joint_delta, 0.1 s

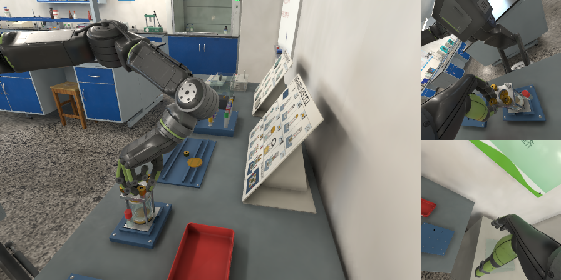R joints 117 37 -76 95 82 -98 57, 501 -149 423, 0 0 -100, 100 0 0, 96, tips 15 -12 123, 21 106 124, 4 106 125, -13 107 122, -28 104 102. L joints 98 38 -116 61 143 -96 -128, 485 245 132, -1 -13 -99, 79 61 -9, 10, tips 15 -34 124, 24 -59 125, 6 -60 125, -10 -40 61, -21 -40 55. Torso joints 453. Base. Camera 787 -55 467, -38 79 -48, 90 44 1

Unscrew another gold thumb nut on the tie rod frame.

R501499500498500499499500 L498634553654487700754490t502484494i498507497m499507497r500499497l500500499 T499 B500500500
